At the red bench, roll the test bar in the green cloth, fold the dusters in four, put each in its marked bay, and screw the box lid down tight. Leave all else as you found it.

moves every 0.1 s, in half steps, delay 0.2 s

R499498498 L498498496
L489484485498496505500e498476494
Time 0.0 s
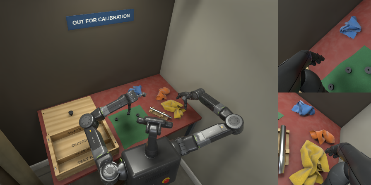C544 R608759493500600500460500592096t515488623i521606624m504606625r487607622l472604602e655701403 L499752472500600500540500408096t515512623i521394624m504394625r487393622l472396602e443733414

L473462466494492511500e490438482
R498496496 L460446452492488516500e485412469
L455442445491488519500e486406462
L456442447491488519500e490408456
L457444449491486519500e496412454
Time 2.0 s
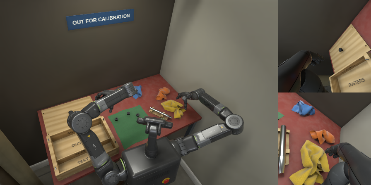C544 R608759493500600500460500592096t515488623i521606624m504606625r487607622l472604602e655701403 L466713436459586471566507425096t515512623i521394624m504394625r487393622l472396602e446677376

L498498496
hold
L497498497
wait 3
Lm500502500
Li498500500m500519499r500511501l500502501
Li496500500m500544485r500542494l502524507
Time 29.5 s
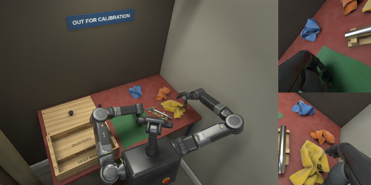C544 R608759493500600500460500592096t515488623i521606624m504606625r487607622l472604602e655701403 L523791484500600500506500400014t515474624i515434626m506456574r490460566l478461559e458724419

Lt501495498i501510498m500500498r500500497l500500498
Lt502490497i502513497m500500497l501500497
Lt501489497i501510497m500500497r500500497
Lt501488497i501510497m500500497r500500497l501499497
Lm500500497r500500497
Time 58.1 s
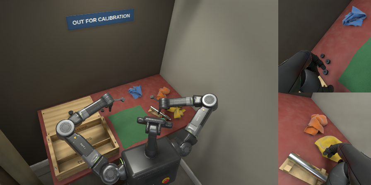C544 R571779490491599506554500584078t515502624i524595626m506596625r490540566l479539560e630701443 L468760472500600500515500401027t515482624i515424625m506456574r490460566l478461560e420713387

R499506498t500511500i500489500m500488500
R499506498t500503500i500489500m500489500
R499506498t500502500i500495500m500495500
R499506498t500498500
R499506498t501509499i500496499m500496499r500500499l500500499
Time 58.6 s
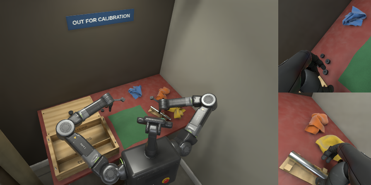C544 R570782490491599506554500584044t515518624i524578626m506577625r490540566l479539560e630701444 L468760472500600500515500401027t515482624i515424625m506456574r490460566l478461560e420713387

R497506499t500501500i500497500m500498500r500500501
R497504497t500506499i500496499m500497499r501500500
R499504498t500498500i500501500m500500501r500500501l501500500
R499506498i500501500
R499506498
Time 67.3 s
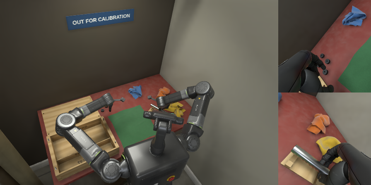C544 R569778489500600500549500587016t515530624i523562625m507561625r490543556l478542551e617682449 L468760472500600500515500401027t515482624i515424625m506456574r490460566l478461560e423699386

R498492496e489480509 Le504482500
Re490484506 L498496496e503484501
Re493488505 Le503488501
R500494496
hold
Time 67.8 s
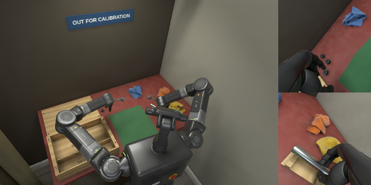C544 R569778489500600500549500587016t515530624i523562625m507561625r490543556l478542551e614678451 L468760472500600500515500401027t515482624i515424625m506456574r490460566l478461560e424694386

hold
hold
hold
hold
R500488489500486500500
R503486481500472500500
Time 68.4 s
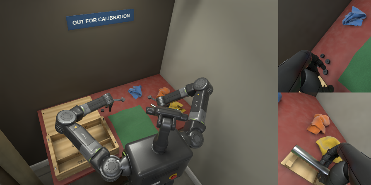C544 R569778489500600500549500587016t515530624i523562625m507561625r490543556l478542551e614677452 L468760472500600500515500401027t515482624i515424625m506456574r490460566l478461560e424694386

R506484478500466500500
R506484478500466500500
R504484479500464500500
R504484479500464500500
R503484477500464500500
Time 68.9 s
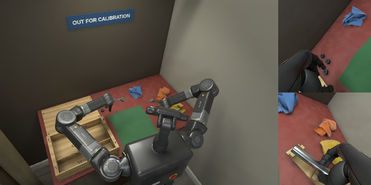C544 R570776485500600500526500597016t515530624i523562625m507561625r490543556l478542551e621676448 L468760472500600500515500401027t515482624i515424625m506456574r490460566l478461560e424694386

R503484477500464500500
R503484477500464500500
R504484479500466500500i499489497m499489495
R504484479500466500500e535496470
R504484479502466499500e533492469
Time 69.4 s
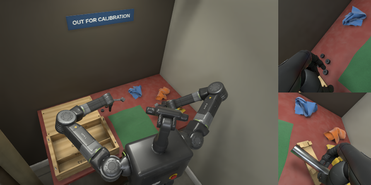C544 R572773480500600500493500600016t515530624i523562625m507561625r490543556l478542551e633676441 L468760472500600500515500401027t515482624i515424625m506456574r490460566l478461560e424694386

R503484477502464499500e531494470
R503484477500464500500e528492469
R504484479500466500500e523486471
R504486479500468500500e513480473
R503488486500480500500e506484482
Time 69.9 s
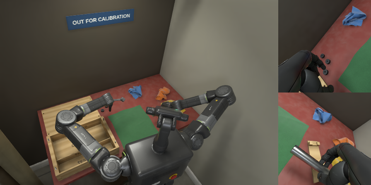C544 R573771475500600500462500593016t515530624i524562626m507561625r490543556l478542551e641675434 L468760472500600500515500401027t515482624i515424625m506456574r490460566l478461560e424694386

R501492493500492500500e501490491
Re497496499
hold
hold
hold
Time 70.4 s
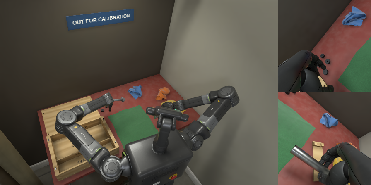C544 R574770473500600500451500587016t515530624i524562626m507561625r490543556l478542551e644673430 L468760472500600500515500401027t515482624i515424625m506456574r490460566l478461560e424694386

R504492498500502500500
R514488503500506500500
R525486507500510500500e520508481
R534486509502514499500e532520473
R542490508502518499500e541530468
R541492504500518500500e548546465
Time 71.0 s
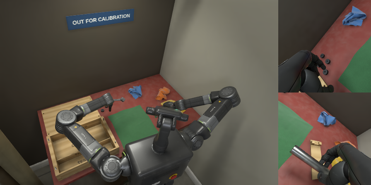C544 R576769474500600500455500589016t515530624i524562626m507561625r490543556l478542551e646673428 L468760472500600500515500401027t515482624i515424625m506456574r490460566l478461560e424694386

R532496499499518498500e549566471
R522500495499514498500e544582475
R511504491499510498500t504522493e538594477
R502504488500508500500e530604479
R492506486502506499500e521606483
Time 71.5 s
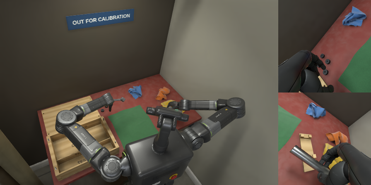C544 R586769476500600500469500595016t515530624i524562626m507561625r490543556l478542551e658687420 L468760472500600500515500401027t515482624i515424625m506456574r490460566l478461560e424694386

R482506484e508598492
R469508478e493592505
R452508474500496500500e484592513
R435504473500488500500e470592526
R427496470500484500500e460590530
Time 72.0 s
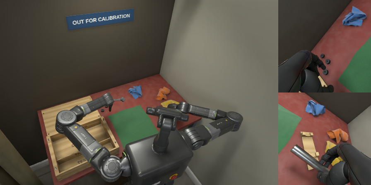C544 R583772472500600500473500596016t516530624i524562626m507561625r490543556l478542551e662714417 L468760472500600500515500401027t515482624i515424625m506456574r490460566l478461560e424694386

R425490471500482500500e454578535
R429486471500480500500e452560535
R436482473500480500500e454546535
R447482477500484500500e460534530
R460484482500488500500e469522524
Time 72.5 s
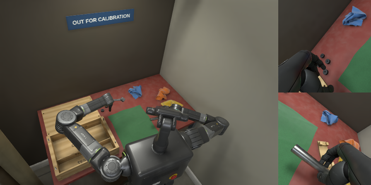C544 R566773466500600500460500592016t516530624i524562626m507561625r490543556l478542551e652735425 L468760472500600500515500401027t515482624i515424625m506456574r490460566l478461560e424694386

R476488489500492500500
R488492492500496500500
R496492495
hold
hold
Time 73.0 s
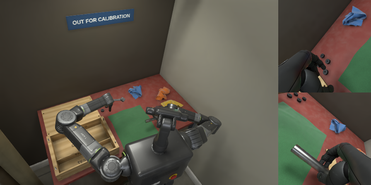C544 R557771462500600500451500587016t516530624i524562626m507561625r490543556l478542551e645741430 L468760472500600500515500401027t515482624i515424625m506456574r490460566l478461560e424694386

hold
R499494498 L497498499
R498494501 L497498503500502500500 B498499502
R498494505 L499498507 B495498503
R496494506502502499500 L498496512502502499500 B493497505
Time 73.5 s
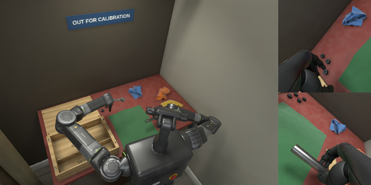C544 R557771462500600500451500587016t516530624i524562626m507561625r490543556l478542551e645741430 L468760472500600500515500401027t515482624i515424625m506456574r490460566l478461560e424694386

R497494508 L497496514502502499500 B492497506
R494494511500502500500t502522492 L495498519500504500500 B490496507
R491494515500504500500 L495498524 B489495508
R491494515500504500500 L494496526500504500500 B488494509
R493494518500504500500 L493498529 B486494509
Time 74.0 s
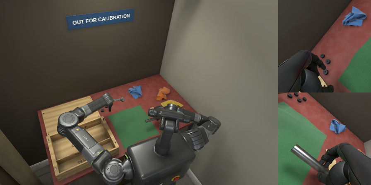C544 R557771462500600500451500587016t516530624i524562626m507561625r490543556l478542551e645742430 L468760472500600500515500401027t515482624i515424625m506456574r490460566l478461560e428695383

R493494518500504500500 L493498531502504499500 B486494510
R494492516502504499500 L495496530502504499500 B486494510
R492494516502504499500 L491496530501504502500e517504519 B486494510
R491494519500504500500 L493498531500504500500e519502520 B485494510
R492494516500504500500 L493498529502504499500 B486494510
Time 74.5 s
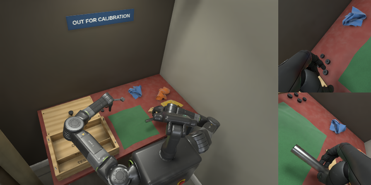C544 R557771462500600500451500587016t515530624i524562626m507561625r490543556l478542551e644744430 L468760472500600500515500401027t515482624i515424625m506456574r490460566l478461560e436697378

R494492516502504499500 L494496526502504499500 B487495509
R493494514502504499500 L492500523 B489495508
R492492512 L493498520501502502500 B490496507
R493494509500502500500 L495498519501502502500 B491496506
R494494507500502500500 L497498514 B493497505
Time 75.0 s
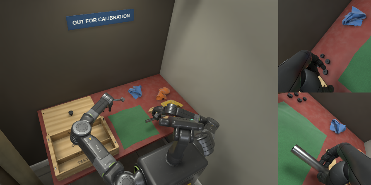C544 R557771462500600500451500587016t515530624i524562626m507561625r490543556l478542551e643746430 L468760472500600500515500401027t515482624i515424625m506456574r490460566l478461560e446699374

R497494503 L499496507502502499500 B495498504
L499498503
R497494499 L497498499
hold
hold
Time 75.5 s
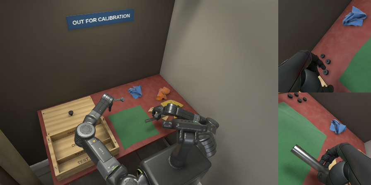C544 R556771462500600500450500587016t515530624i524562626m507561625r490543556l478542551e643746430 L468760472500600500515500401027t515482624i515424625m506456574r490460566l478461560e450700372

hold
hold
hold
hold
R475500487
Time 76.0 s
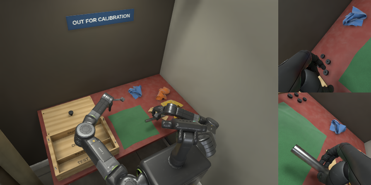C544 R556771463500600500450500587016t515530624i524562626m507561625r490543556l478542551e643746430 L468760473500600500515500401027t515482624i515424625m506456574r490460566l478461560e450700372

R452506474
R439508469
R439506469
R441508468
R441508468
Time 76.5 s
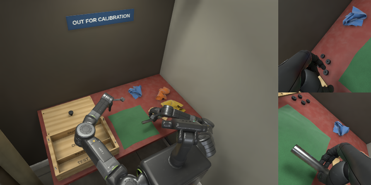C544 R549773459500600500450500587016t515530624i524562626m507561625r490543556l478542551e635750432 L467760473500600500515500401027t515482624i515424625m506456574r490460566l478461560e450700372

R442508470
R442508470
R442508470i498488496m499490496
R442510470
R445516471
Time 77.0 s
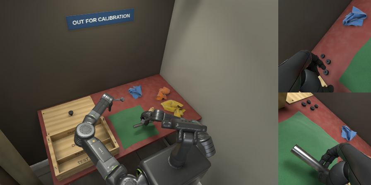C544 R533776452500600500450500587016t515530624i524562626m507561625r490543556l478542551e619757433 L467760472500600500515500401027t515482624i515424625m506456574r490460566l478461560e450700372

R452524474
R471538482e482516488
R489548489e503514486
R498534496e509510490
Re504504498
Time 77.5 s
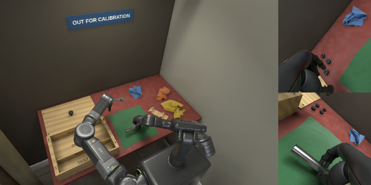C544 R521783446501600500450500587016t515530624i525562626m506562626r490543556l478542551e607762431 L467760472500600500515500401027t515482624i515424625m506456574r490460566l478461560e450700372

hold
hold
hold
R501494497
hold
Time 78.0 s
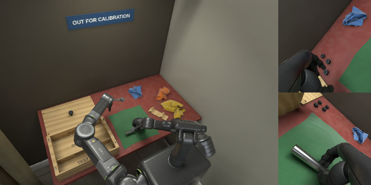C544 R520788446500600500450500587016t515530624i525562626m506562626r490543556l478542551e608763430 L467760472500600500515500401027t515482624i515424625m506456574r490460566l478461560e450700372

R501498497
R501500497
R501502497
R499500498
R499500498
R501500497
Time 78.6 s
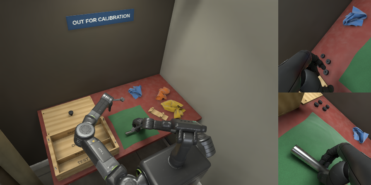C544 R520789446500600500450500587016t515530624i525562626m506562626r490543556l478542551e609763429 L467760472500600500515500401027t515482624i515424625m506456574r490460566l478461560e450700372

R502502499
R502502499
R501502497
R501502497
R501504497
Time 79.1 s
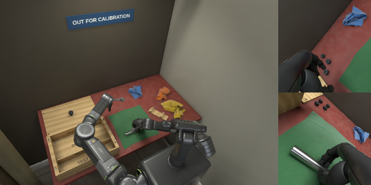C544 R520791446500600500450500587016t515530624i525562626m506562626r490543556l478542551e609764429 L467760472500600500515500401027t515482624i515424625m506456574r490460566l478461560e450700372

R501494497
hold
hold
hold
Rt503521493i497487495m499489495
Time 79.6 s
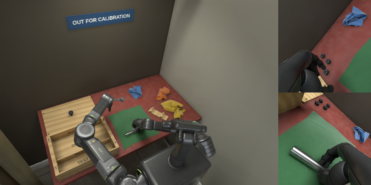C544 R521791446501600500450500587016t515530624i525562626m506561625r490543556l478542551e609764429 L467760472500600500515500401027t515482624i515424625m506456574r490460566l478461560e450700372

hold
R499498498t502514496i498492497m500493497
R500500500t500504499i500498499m500498499
Rt500499500i501501500m500501500
R501500497i501502500m500502500
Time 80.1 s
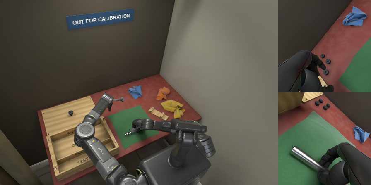C544 R520791446500600500450500587016t515530624i524562626m506561625r490543556l478542551e609764429 L467760472500600500515500401027t515482624i515424625m506456574r490460566l478461560e450700372

Rt500499499i500502500m500503500
Rt500498499i500503500m500503500
Rt500494500i500507500m500507500r500499502l500499501
Ri500507500m500507500r500498505l501498505
Rt500497501r500499504l500499503
